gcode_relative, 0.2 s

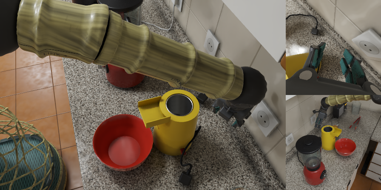R 956 -419 169, 29 26 -92, 50 -86 -9, 57. Camera 580 -730 788, 19 58 -79, 95 -30 1

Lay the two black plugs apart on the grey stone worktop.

G91 G1 X10.9 Y44.9 Z-7.4 A-2.3 B1.5 C-0.9 S57.0
